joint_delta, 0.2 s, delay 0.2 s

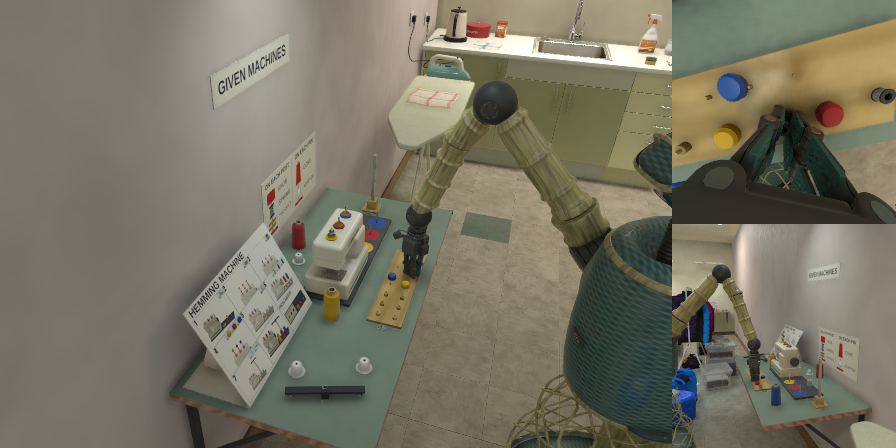R joints 144 15 -31 123 20 -20 1, 520 -527 771, 1 0 -100, -81 -59 -1, 11. Torso joints 509. Base. Camera 921 979 1933, -7 -84 -54, -100 7 2

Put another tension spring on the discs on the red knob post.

R529464484481495436515489
